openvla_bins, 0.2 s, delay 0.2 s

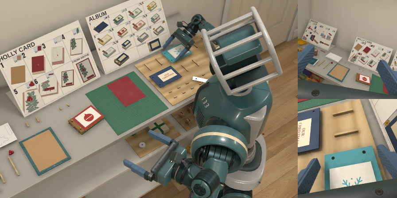R 117 -242 2114, -66 74 15, -58 -62 53, 100. L -24 140 1154, -82 -38 42, 57 -63 54, 110. Base. Camera 2287, 1 -66 -75

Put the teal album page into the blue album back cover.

128 129 129 128 128 128 232 128 128 128 128 128 128 255 128 128 128
